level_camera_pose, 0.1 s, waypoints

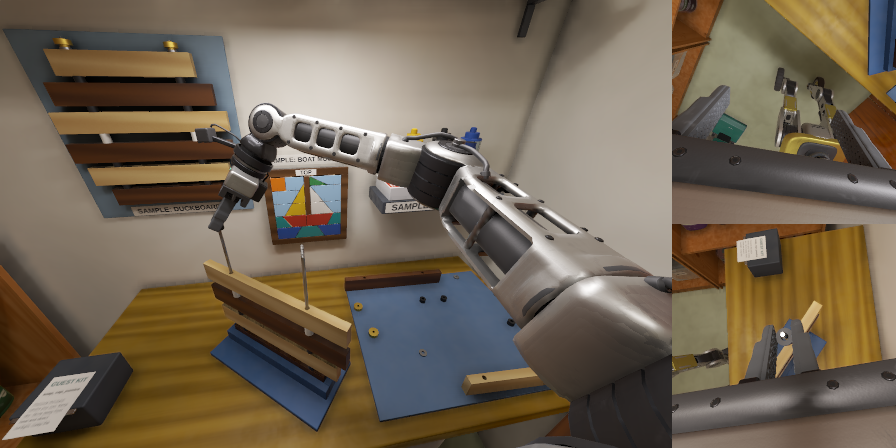R -230 211 397, -58 80 -16, -26 0 96, 17. L -340 134 38, 0 100 0, 85 0 53, 110. Base. Head -32 29. Camera 580, 0 48 88, 100 0 0
R443553349442580484474500596017 L415534260500600500585500553110 B500500500 E500500

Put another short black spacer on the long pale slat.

R443565349441580485474499597000 L415534259 E499502
